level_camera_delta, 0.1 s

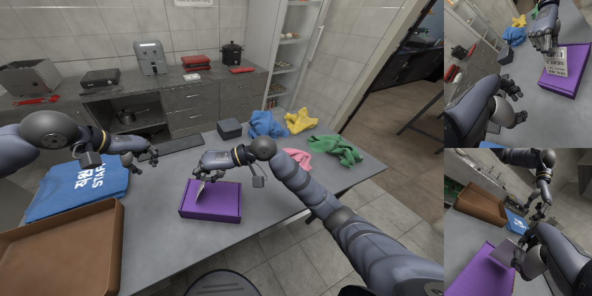R -63 420 279, -43 90 -2, -90 -43 1, 0, tips 20 40 106, 19 51 108, 6 45 63, -10 43 56, -22 41 51. L -239 365 292, 0 100 0, -66 0 -75, 28, tips 15 -25 124, 23 -69 125, 6 -68 126, -10 -40 66, -22 -39 60. Base. Camera 1418, 0 70 72, 100 0 0

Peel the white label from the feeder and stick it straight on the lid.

R503512499500499502500t500508496i501494497m500500500r500499501l500500500 L500500500500500500501t500500500i500500501m500500500r500500500l500500500 B500500500
